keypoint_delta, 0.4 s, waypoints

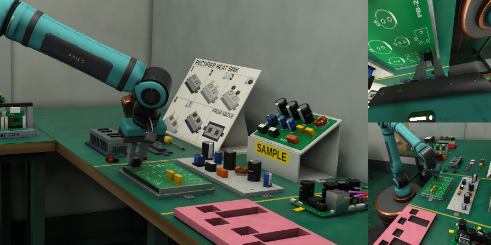R -112 392 1569, -21 90 38, -88 0 -47, 19. Camera 442, 1 18 98, 100 -4 0

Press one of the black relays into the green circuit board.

R498518501484500491516500509
